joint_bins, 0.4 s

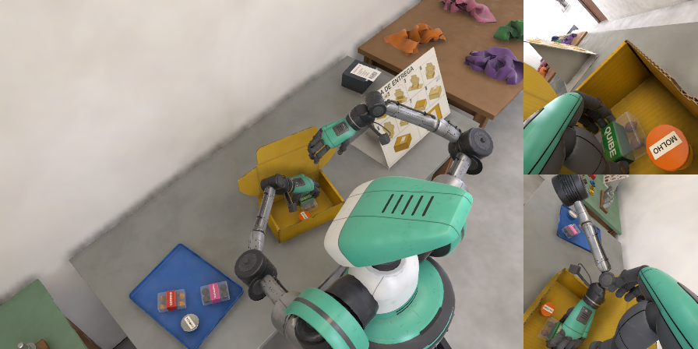R joints 65 84 -28 125 116 -71 -30, 404 -223 318, 24 4 -97, 34 93 13, 73, tips 15 2 124, 21 91 125, 4 91 126, -13 91 122, -27 93 108. L joints 74 -3 -78 57 99 -58 -65, 476 -207 31, 5 -16 -99, 32 94 -14, 54, tips 14 -10 124, 21 -79 126, 3 -79 125, -13 -79 122, -27 -75 109. Torso joints 232. Base. Camera -154 502 1378, 48 -39 -78, -70 -71 -7

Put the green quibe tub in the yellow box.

128 128 128 129 128 128 128 194 128 128 128 128 128 128 128 128 128 128 128 128 128 128 128 128 129 128 129 127 128 129 166 128 133 128 128 124 128 128 124 128 128 124 128 128 124 128 128 128 128 128
